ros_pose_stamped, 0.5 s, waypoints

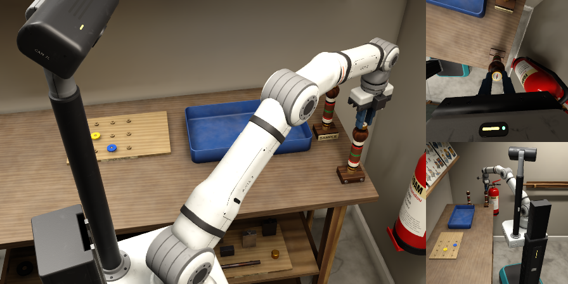R 691 271 226, 0 0 -100, 99 10 0, 22. Base. Camera -71 -582 1138, 25 69 -68, 93 -36 -2
pose: {position: {x: 0.6913, y: 0.2713, z: 0.2258}, orientation: {x: -0.671, y: -0.742, z: -0.001, w: 0.003}}
gripper: {position: 0.0217}
base: {forward: 0.0000, left: 0.0000, turn_left: 0.000}

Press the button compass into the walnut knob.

pose: {position: {x: 0.6896, y: 0.2736, z: 0.2185}, orientation: {x: -0.670, y: -0.742, z: 0.001, w: -0.007}}
gripper: {position: 0.0000}
base: {forward: 0.0002, left: 0.0000, turn_left: 0.000}
